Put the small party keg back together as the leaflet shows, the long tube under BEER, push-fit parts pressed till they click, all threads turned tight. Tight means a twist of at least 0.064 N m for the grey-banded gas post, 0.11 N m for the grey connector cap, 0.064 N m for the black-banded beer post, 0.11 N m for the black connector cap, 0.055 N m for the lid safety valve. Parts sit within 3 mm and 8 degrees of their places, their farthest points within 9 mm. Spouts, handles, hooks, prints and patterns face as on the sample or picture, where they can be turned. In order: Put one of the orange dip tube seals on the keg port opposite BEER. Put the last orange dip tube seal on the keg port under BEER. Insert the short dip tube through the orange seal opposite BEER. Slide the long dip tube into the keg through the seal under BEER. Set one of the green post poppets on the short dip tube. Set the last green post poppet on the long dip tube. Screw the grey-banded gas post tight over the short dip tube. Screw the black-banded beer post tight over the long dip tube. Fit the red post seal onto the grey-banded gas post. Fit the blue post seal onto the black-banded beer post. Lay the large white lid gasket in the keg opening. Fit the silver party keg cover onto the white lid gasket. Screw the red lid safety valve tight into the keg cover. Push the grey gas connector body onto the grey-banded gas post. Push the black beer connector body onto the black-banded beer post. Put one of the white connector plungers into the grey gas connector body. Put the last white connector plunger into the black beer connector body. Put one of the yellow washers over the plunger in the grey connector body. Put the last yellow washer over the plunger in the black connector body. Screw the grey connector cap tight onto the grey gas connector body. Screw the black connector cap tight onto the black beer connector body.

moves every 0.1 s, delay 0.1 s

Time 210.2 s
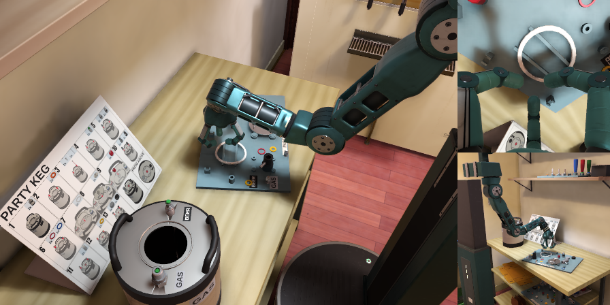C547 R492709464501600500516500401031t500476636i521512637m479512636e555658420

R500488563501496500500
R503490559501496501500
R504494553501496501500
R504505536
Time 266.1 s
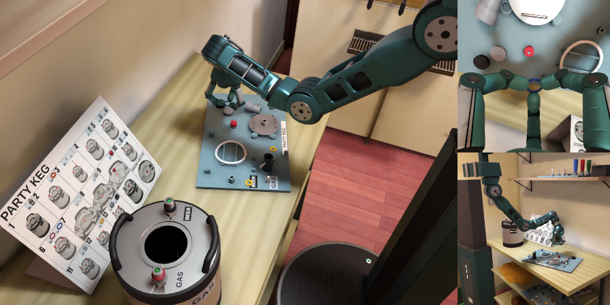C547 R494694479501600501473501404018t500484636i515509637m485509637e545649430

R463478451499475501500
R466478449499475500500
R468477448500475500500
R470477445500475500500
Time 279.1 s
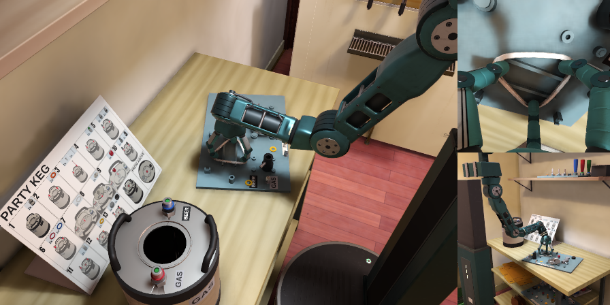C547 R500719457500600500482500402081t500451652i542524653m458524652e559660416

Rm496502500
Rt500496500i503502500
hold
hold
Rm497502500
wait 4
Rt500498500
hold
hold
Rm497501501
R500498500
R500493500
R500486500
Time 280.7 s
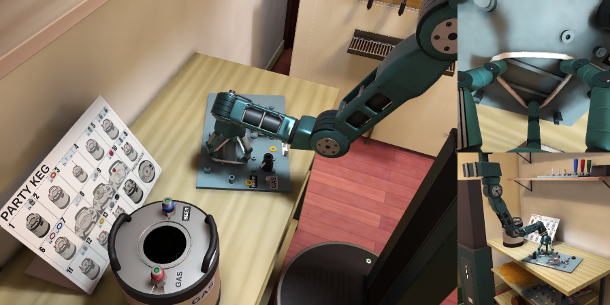C547 R500719457500600500482500402084t500450652i543525653m456525653e559660416

R500480500m498501500
R500478500i503502500
R500485500t500499501
Rm499501500
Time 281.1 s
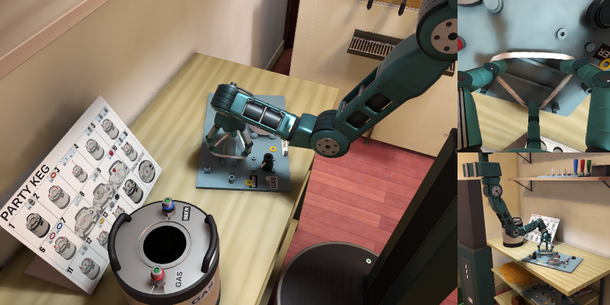C547 R500711457499600500482500402084t500450652i543525652m456525653e559660416

Rt500499500
hold
R500498499
R498488498500499500500
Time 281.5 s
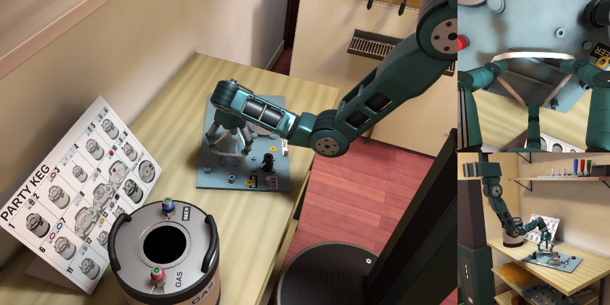C547 R500710457500600500482500402083t500451653i543525652m457525653e559660416

R494477494500496500500m498501499
R484468484500490500500t500498500i502501500
R475466473500483499500
R469465465500478499500
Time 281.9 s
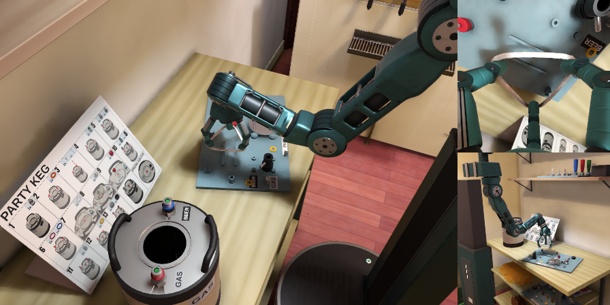C547 R495699451500600500495500400083t500451652i543525652m457525652e555659415

R467465460499476500500
R468464456499476500500
R470464455499476500500t500498500
R473464454500476500500i501501500m498501501
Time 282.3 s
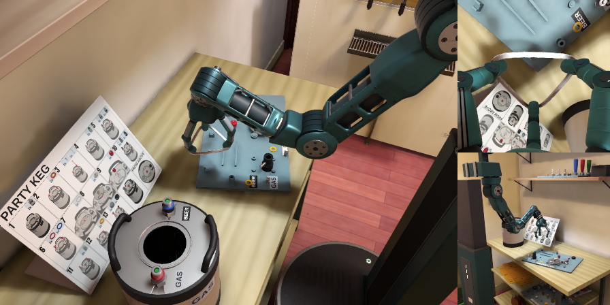C547 R482684433500600500529500404083t500450652i543525652m457525652e546655409

R475464453500476500500
R478464451499477500500
R480464450499477500500
R483465449499478500500m497502500
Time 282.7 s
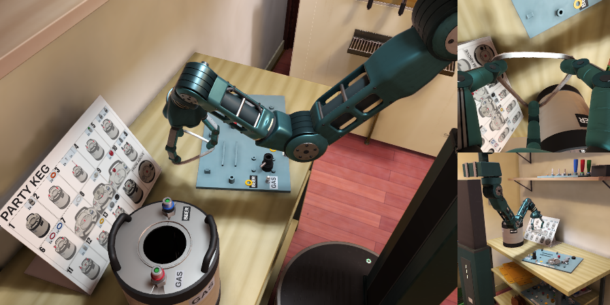C547 R473669413501600500559500419083t500450652i543525652m457525653e538649401

R485465449499478500500
R487464448499478500500
R489466447499477500500
R492472444500477500500
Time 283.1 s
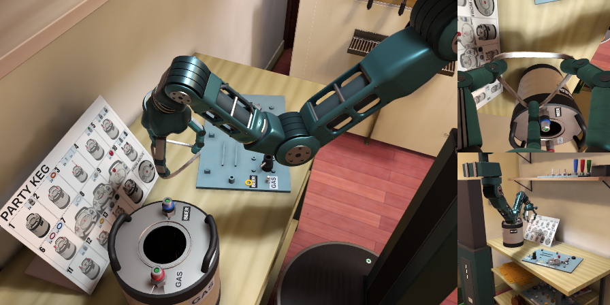C547 R468655392501600500581499442083t500450652i543525652m457525653e530641391

R495480441500476500500
R498489437499475501500m498501500
R501497437499475500500
R503501440499477500500
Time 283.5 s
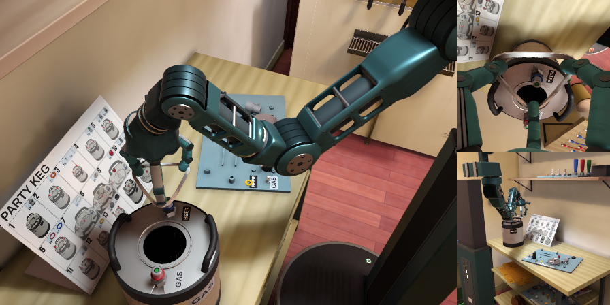C547 R467650367501600500596499473083t500450652i543525652m457525653e529636380

R505503447499480500500
R505507460499485501500
R504510473499489501500
R503508487
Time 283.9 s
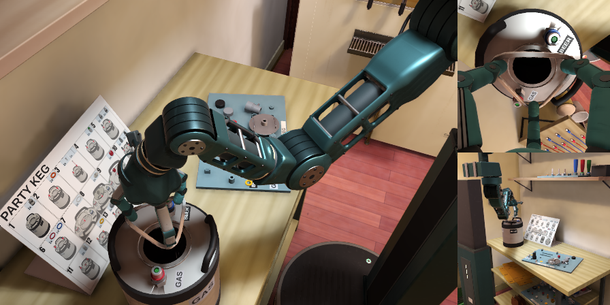C547 R469652349500600500600500496083t500450652i543525652m457525653e532636373

hold
Ri501501500
R500500501500500500500
hold
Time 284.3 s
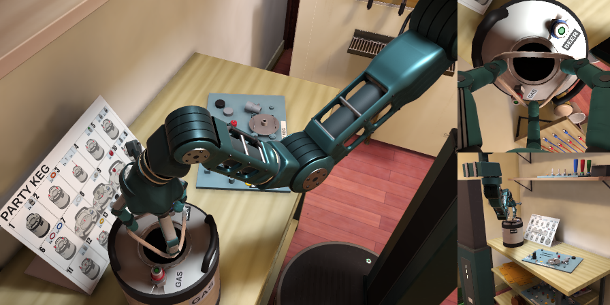C547 R470653348500600500600500497083t500450652i543525652m457525653e533636372

R500501500
R499508501
R499516501
R500521501
R500520501
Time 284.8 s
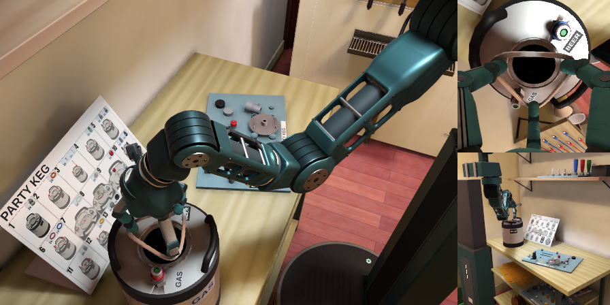C547 R469657348500600500600500497083t500450652i543525652m457525653e535638373

R500518501
R500515501
R500509500
Ri502501501
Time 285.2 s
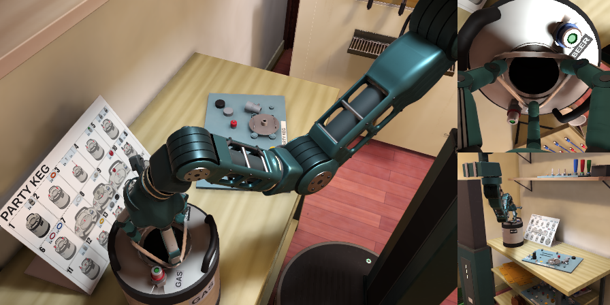C547 R469664349500600500600500497083t500450652i543525652m457525653e537641375

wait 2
Ri502501500
Rt500502500i498499500m502499500
Rt500508500i493496500m507496500
R500501500t500512500i489494500m510494500
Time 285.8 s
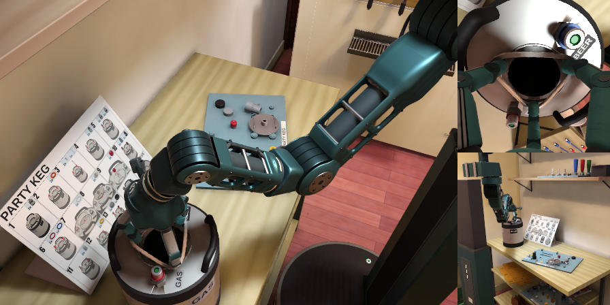C547 R469665349500600500600500497079t500452652i541524653m459524652e537641375

Rt500512500i489494500m510494500
Rt500505500i497498499m504498500
Rt500514496i482490493m517490494
Rt500526490i468481483m532481484
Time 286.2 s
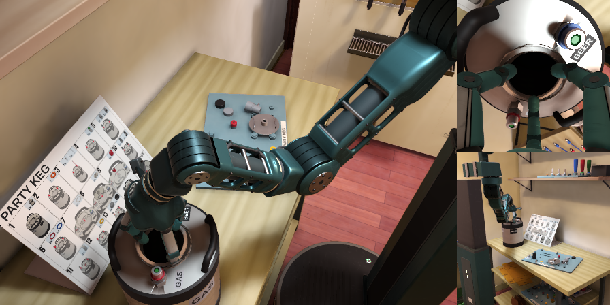C547 R469665348500600500600500497055t500465652i531518652m469518652e537641375

Rt500502501i499500501m501499501
hold
hold
R500501500
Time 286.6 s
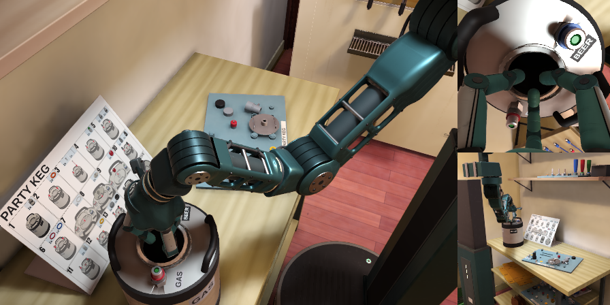C547 R469665348500600500600500497039t500471652i523513651m476514651e537641375

R500502500
R500503501
hold
R500501500
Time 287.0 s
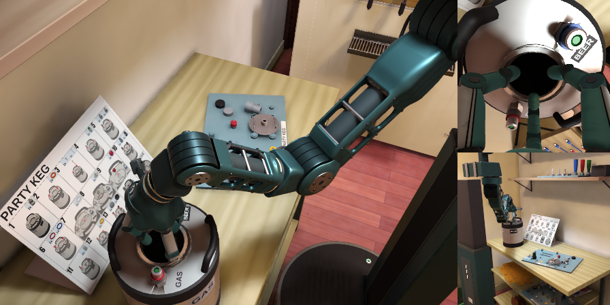C547 R469666349500600500600500497046t500469653i527515652m473516652e537642375

hold
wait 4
Rt500504500i496498500m504498500
hold
Rt500501500i499499500m501499500
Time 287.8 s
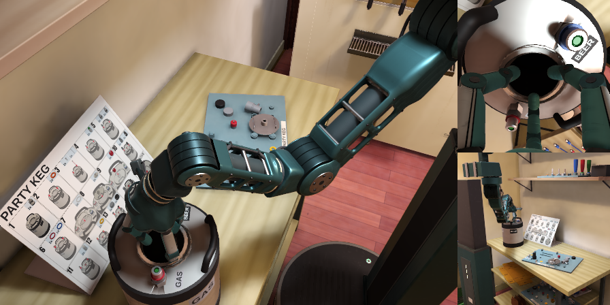C547 R469666349500600500600500497042t500471653i525515652m474515652e537642375

Rt500507498i492495497m509495497
R500501500t500501500i499499500m501499500
R500502500t500505498i494497498m506496498
R500503500t500498501i502501502m498501502
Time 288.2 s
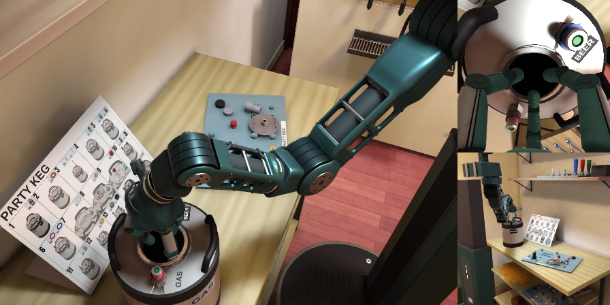C547 R469666348500600500600500497032t500475652i521512651m479512651e537642375

R500503500m498501501
R500503500m497502501
Ri502501500
hold
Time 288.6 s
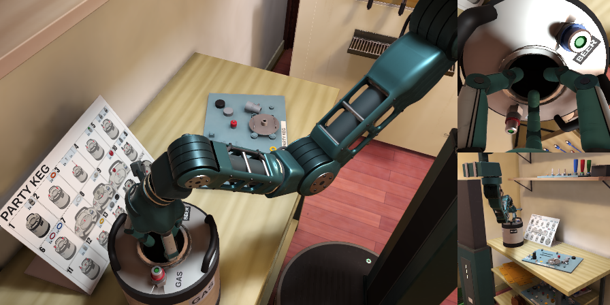C547 R469667348500600500600500497035t500474653i522513653m478513652e537642375

hold
hold
Rt500494500i505503500m495503500
Rt500489500i509505500m490506500
Rt500487500i511506500m489507500
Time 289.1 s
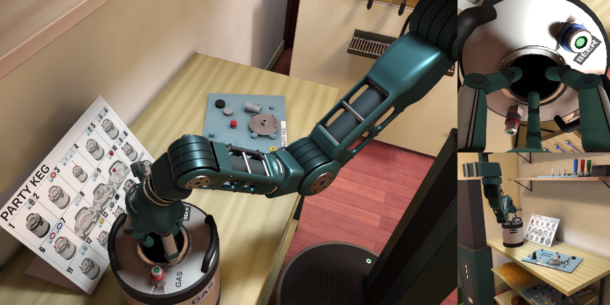C547 R469667348500600500600500497046t500468653i527516652m473516652e537642375

hold
Rt500492500i505503500
Rt500492501i506504501m494503501
Rt500491501i507504501m494504501
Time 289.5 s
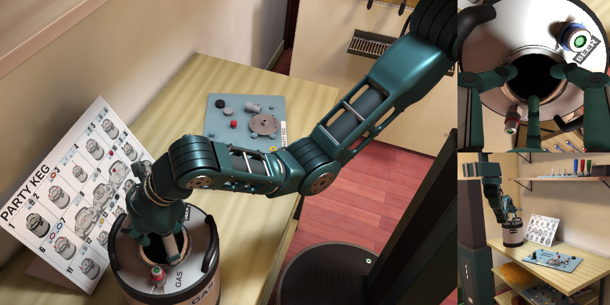C547 R469667348500600500600500497054t500465651i530517652m469518652e537642375

Rt500490502i508505501m493504501
Rt500489502i509505501m492505501
Rt500488502i510506501m491505501
Rt500488502m491505501
Rt500488502i508505502
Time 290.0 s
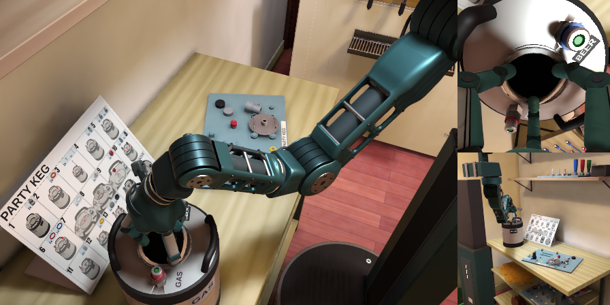C547 R469666348500600500600500497060t500462652i534519652m466519652e537642375

hold
Rt500488502i508505502m492504502
Rt500487502
Ri509505502
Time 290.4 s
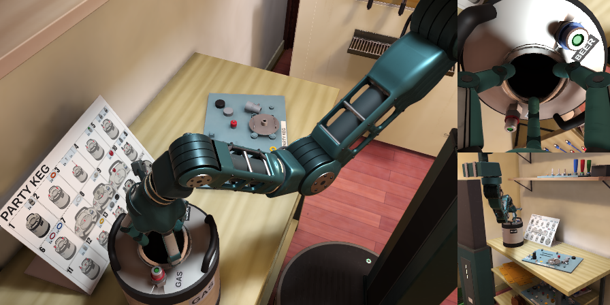C547 R469666348500600500600500497061t500462652i534520652m466520652e537642375

R498502500t500487502
Rt500486501m492505501
R498501501i509505501
R498500501t500486502
hold
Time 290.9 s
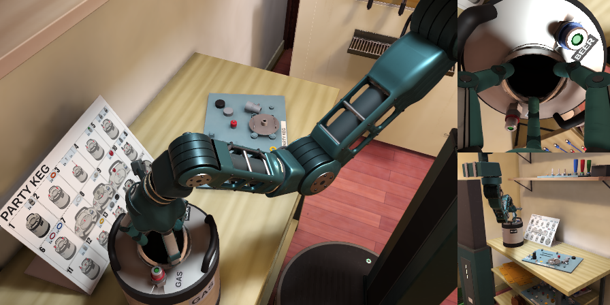C547 R469665348500600500600500497068t500456652i536521653m464521653e537641375

R499501500t500503500i494497499m506497499
Rt500515496i480489494m520489494
Rt500525492i470483487m530483487
Rt500499500i505503501m495503501
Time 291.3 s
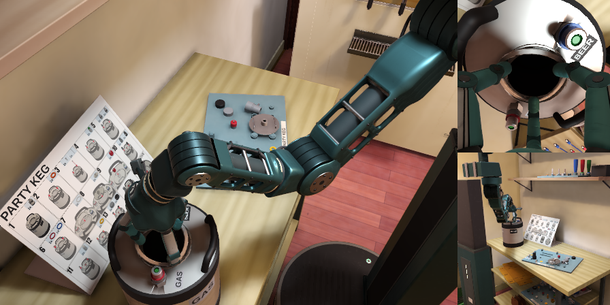C547 R469666348500600500600500497045t500465651i525514650m475514650e537641375

Rt500490503
hold
hold
Rt500502501i498499501m502499501
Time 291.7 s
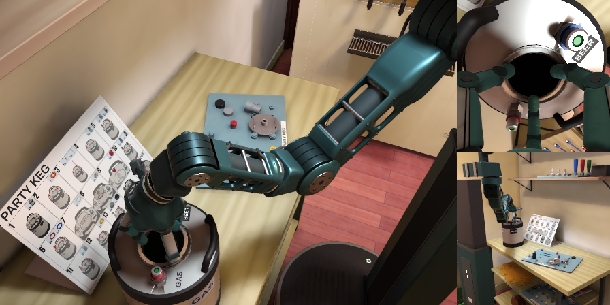C547 R469666348500600500600500497061t500461652i533519652m467519652e537641375

Rt500504500
Rt500504500i496498500m504498500
Rt500505500i495497500m505497500
Rt500505499i492496498m508496498
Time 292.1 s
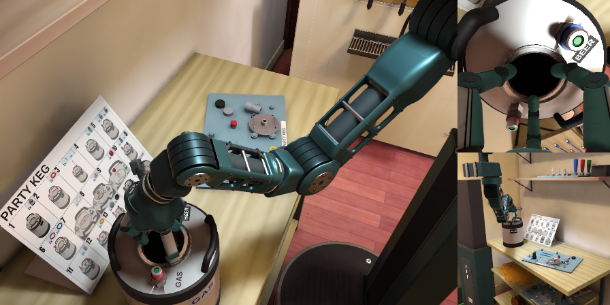C547 R469666348500600500600500497054t500465652i531518653m469518653e537641375

Rt500518494i476486490m524486490
Rt500503500i495497499m505497499
Rt500496502i506504502m494504502
Ri512507505m488507505
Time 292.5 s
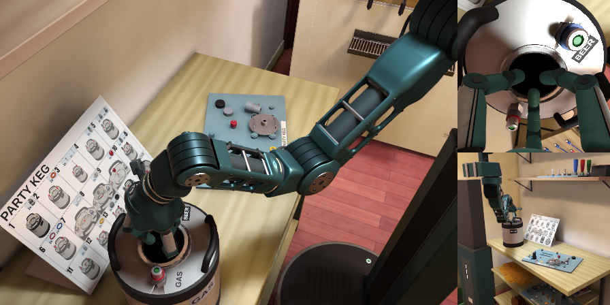C547 R469666348500600500600500497027t500475650i517510649m483510649e537641375

hold
hold
hold
R501500500t500506500i495497500m505497500
Rt500511500i495497500m505497500
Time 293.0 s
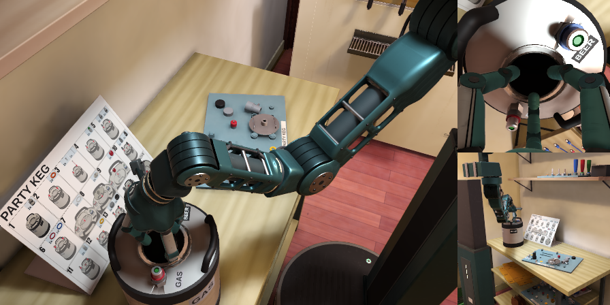C547 R469666348500600500600500497045t500469652i527515653m474515653e537641375

R502501500t500505500i495497500m505497500
R502502500t500505500i495497500m505497500
R502502500t500501499i498499499m502499499
R502502500t500509496i490494495m510494495
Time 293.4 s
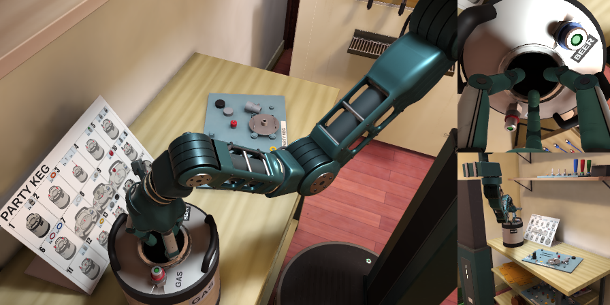C547 R470666348500600500600500497029t500478653i520512653m480512653e538642375

R504501500t500501500i498499500m502499500
R505501500t500505498i492496497m508496497
R506500500t500511495i485491492m515491492
R506500500t500498502i502501502m497501502
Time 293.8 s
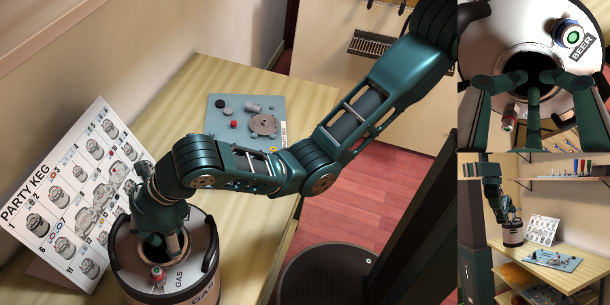C547 R471667348500600500600500497015t500483650i513508650m487508650e539643375

R505500500
R504500500t500492504i510506505
R503500500
R503500500
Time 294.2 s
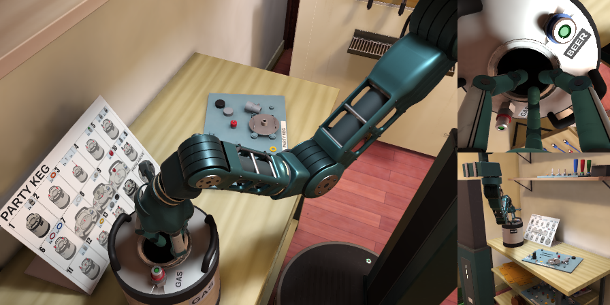C547 R473667348500600500600500497022t500480653i517510652m483510652e540644375

hold
hold
R498499501
R495499501
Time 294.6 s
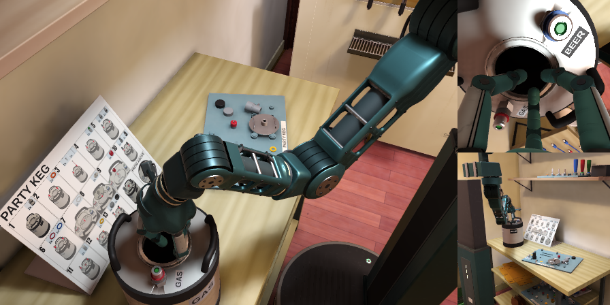C547 R474667348500600500600500497024t500480653i518510652m483510653e540644375

R492497500
R491496500
R494497500
hold
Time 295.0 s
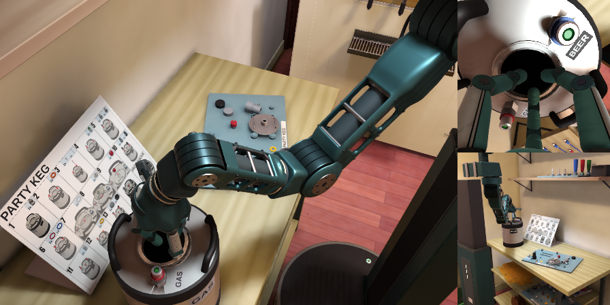C547 R471665348500600500600500497024t500480653i518510652m483510653e538642375

hold
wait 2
R502502500
R505503500
R507503500
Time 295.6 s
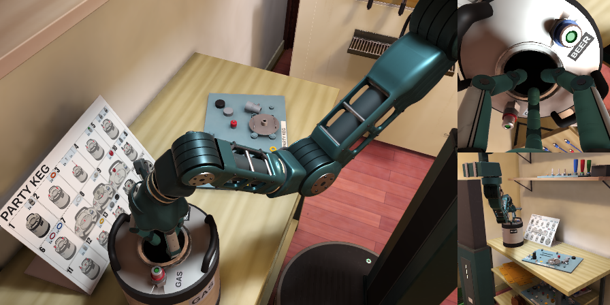C547 R471666348500600500600500497024t500480653i518510652m483510653e538643375

R507501500
R506500500
R505499500
R504499500
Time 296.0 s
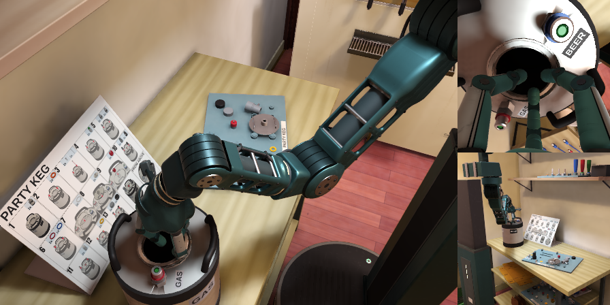C547 R474666348500600500600500497024t500480653i518510652m483510653e540644375

R503500500
R502500500
R501499500
R500497500
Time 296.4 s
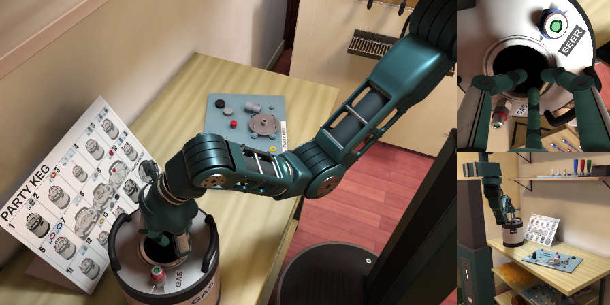C547 R475666348500600500600500497024t500480653i518510652m483510653e541645375

R499496500
R495495500
R493495501
R494496501
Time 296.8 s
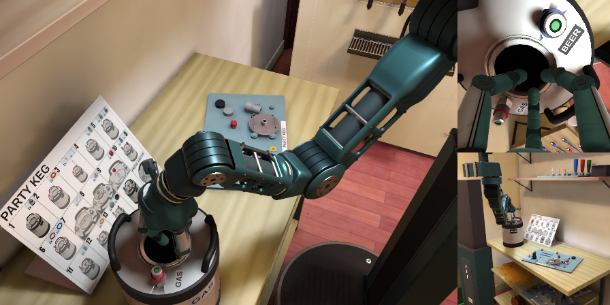C547 R474665348500600500600500497024t500480653i518510652m483510653e539643375

hold
hold
hold
hold
hold
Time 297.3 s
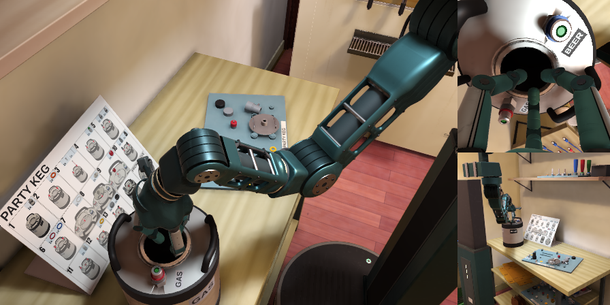C547 R473664349500600500600500497024t500480653i518510652m483510653e538643375

R500501500
Re502498501
Re503495502
Re504492502
Re506490503
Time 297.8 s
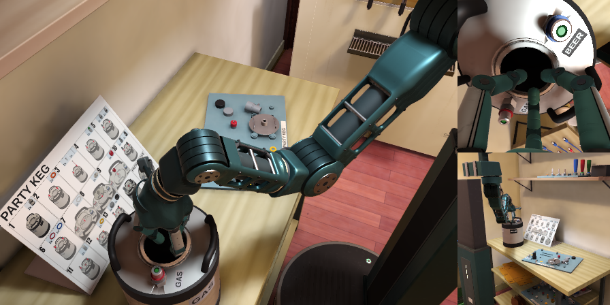C547 R473664349500600500600500497024t500480653i518510652m483510653e539641375

Re507488503
Re507487504
Re507486503
Re507486503
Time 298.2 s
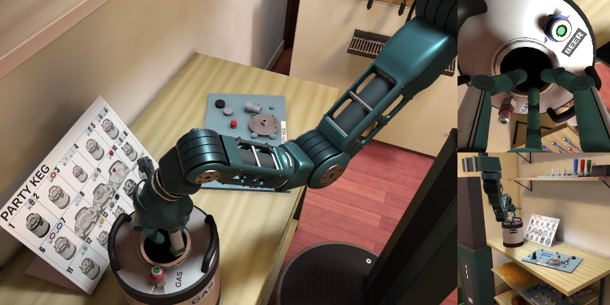C547 R473664348500600500600500497024t500480653i518510652m483510653e542636377

Re506486503
Re505487503
Re504489502
R500499500e503491502
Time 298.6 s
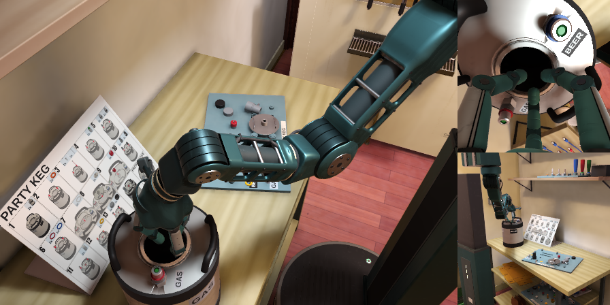C547 R473664348500600500600500497024t500480653i518510652m483510653e544630378

Re502494501
hold
hold
hold
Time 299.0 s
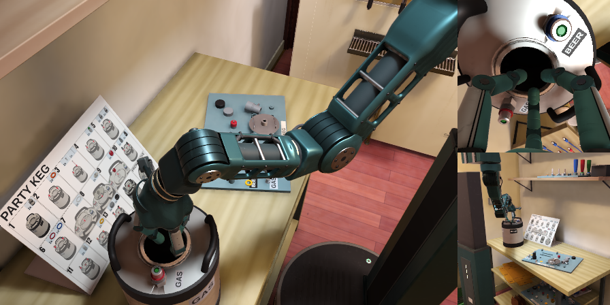C547 R473664348500600500600500497024t500480653i518510652m483510653e545629378

hold
R499488503500502500500t500497500i502501500m498501500
R498477509500504500500t500495500i504502500m496503500
R494469522500510500500
R492471535500517500500
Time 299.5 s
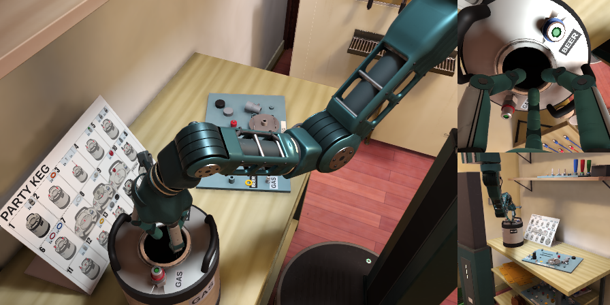C547 R472658351500600500600500494030t500476653i520512652m480512653e542627378

R491479548500523500500
R491489555500527499500
R493499558500528499500
R495506557501528500500
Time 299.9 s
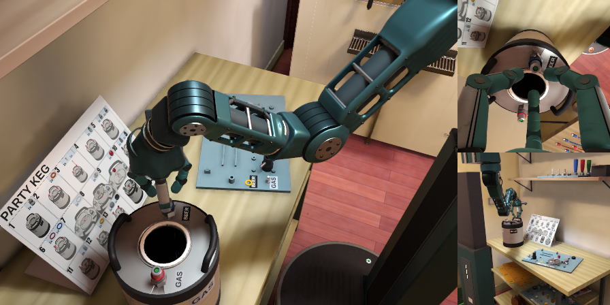C547 R468651370500600499592499461033t500475653i521512652m478512653e538626385

R499513557501528500500
R502518556501528500500
R504521556501528500500
R506521555501528500500
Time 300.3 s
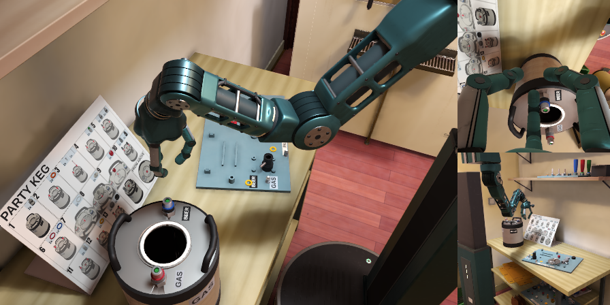C547 R468657394500600499570499428033t500475653i521512652m478513653e538628394

R509520555500528500500
R512521554500528499500
R514521553501528499500
R516520551501527500500
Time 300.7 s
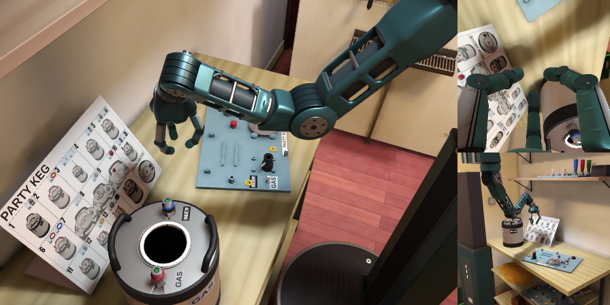C547 R471665416501600499536499407033t500475653i521512652m478513653e540630403

R519520550501527500500
R521520549501528500500
R523520548501528500500
R525520546500528500500
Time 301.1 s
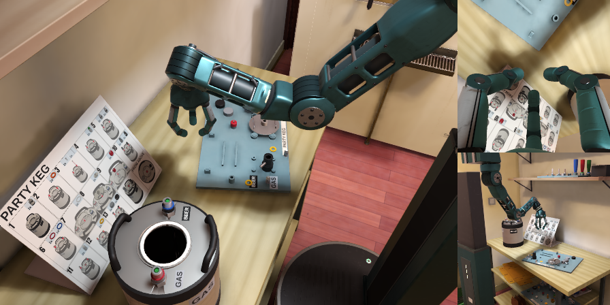C547 R479674437500600500497500400033t500475653i521512652m478513653e542631412

R527520545500528500500
R528520543500528499500
R530519541501528499500
R531519540501527500500
